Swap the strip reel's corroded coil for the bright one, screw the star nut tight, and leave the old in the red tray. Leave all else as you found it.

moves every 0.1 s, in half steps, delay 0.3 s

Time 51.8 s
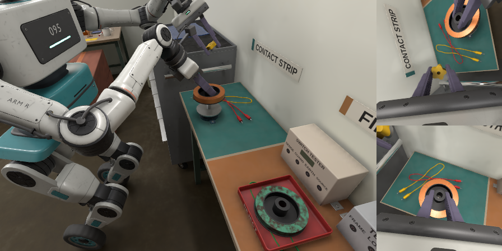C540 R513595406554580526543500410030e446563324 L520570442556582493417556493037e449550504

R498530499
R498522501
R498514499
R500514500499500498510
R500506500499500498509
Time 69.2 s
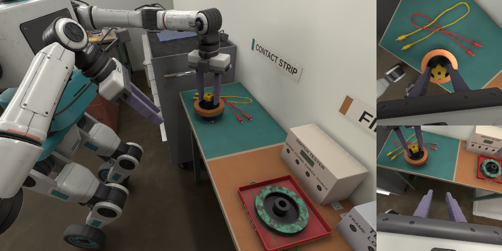C540 R474584359550585515530500405039e423560284 L512604405500600500594500465050e463544462

L500500500500396500500
L501500502500396500500
L500500500500396500500
L500500500500396500500
L500500500500394500500e498514499
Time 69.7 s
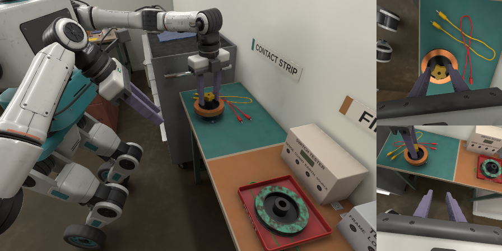C540 R474584359550585515530500405039e423560284 L512604405500600500585500552050e463545461

L500500500502394499500
L500502500502396499500
L500500500500396500500
L500500500500396500500
L500500500500396500500
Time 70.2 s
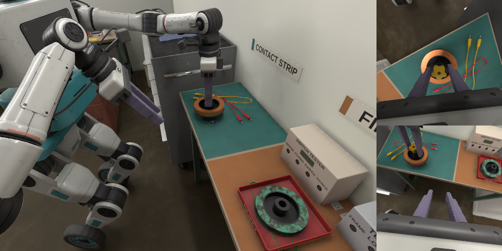C540 R474584359550585515530500405039e422560284 L512604405500600500501500600050e463547461

L499500498500394500500
L500500500502394499500
L500500500502396499500
L498500501500396500500
L498500501500396500500e497518495
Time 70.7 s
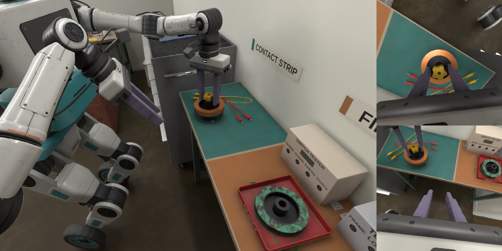C540 R474584359550585515530500405039e422560284 L512604405500600500416500554050e463549460

L498500501500412500500
L499502498500452500500
L500500500
hold
L500500500500502500460
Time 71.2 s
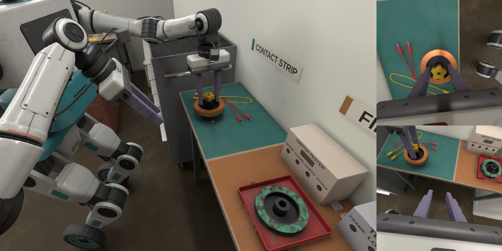C540 R474584359550585515530500405039e423561284 L512604405500600500405500468050e462553459

L500500500500500500460
L500500500500500500460
L500500500500500500460
L500500500500500500490
L500500500500500500490
L500500500500518500490
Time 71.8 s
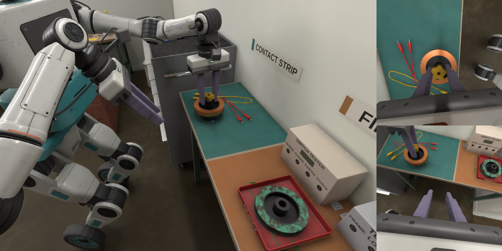C540 R474584359550585515530500405039e423560284 L512604405500600500406500466037e462553459

L500500500500558500500
L501500502500592500500
L501500502500604500500
L501500502500604500500
L501500502500604500500
L501500502500606500500
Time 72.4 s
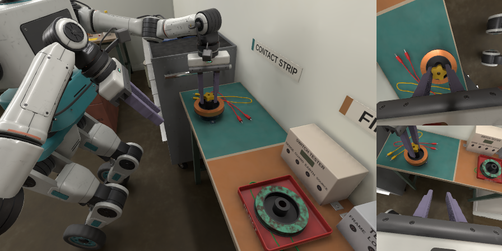C540 R474584359550585515530500405039e423560284 L512604405500600500400500506037e462552460

L501500502500606500500
L500500500500604500500
L500500500500604500500
L502500499500606500500
L502500499500606500500
